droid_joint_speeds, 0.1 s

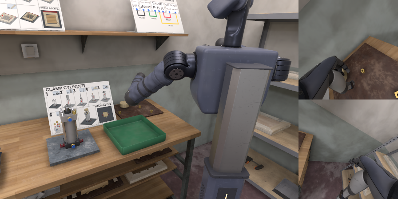R joints 84 33 -70 116 -125 102 -104, 522 -94 368, 0 0 -100, 100 -7 0, 96, tips 15 -12 123, 21 106 124, 4 106 125, -13 107 122, -28 104 102. L joints 32 38 -21 78 24 -68 34, 634 413 111, -1 0 -100, -92 -38 1, 16, tips 15 -25 124, 15 -69 126, 6 -43 74, -10 -40 66, -22 -39 60. Torso joints 808. Camera -750 363 647, 93 -3 -37, -2 -100 4

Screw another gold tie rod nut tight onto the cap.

[0.00, 0.00, 0.00, 0.00, 0.00, 0.00, 0.00, 0.00, 0.000, 0.000, 0.000, 0.000, 0.000, 0.000, 0.000, 0.000, 0.000, 0.000, 0.000, 0.000, 0.000, 0.000, 0.000, 0.27, -0.35, -0.13, -0.60, -0.26, 0.21, 0.10, 0.84, 0.000, 0.000, 0.000, 0.000, 0.000, 0.000, 0.000, 0.000, 0.000, 0.000, 0.000, 0.000, 0.000, 0.000, 0.000, 0.000]
